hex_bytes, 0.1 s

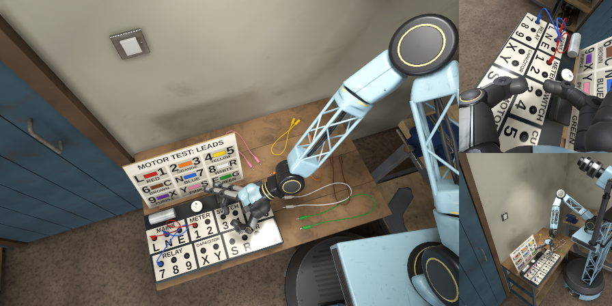R -67 1005 211, -72 62 -31, -55 -23 80, 23, tips 0 -24 158, 30 125 156, 0 22 160, -30 125 157. Camera 1172, -6 91 42, 100 6 0

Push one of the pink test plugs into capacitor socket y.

7907656E184D78F8E0DAD800800800800800800800800800800800800
